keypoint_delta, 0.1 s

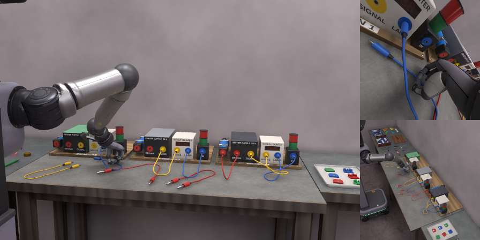R -262 472 1460, -1 100 0, 67 0 74, 0, tips 15 32 91, 16 43 92, 5 38 53, -8 36 47. Base. Camera 469, 0 19 98, 100 -1 0

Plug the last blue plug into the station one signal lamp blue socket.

R518501491501500501502500500t501510495i501489493m500499501r500500500 B500500500
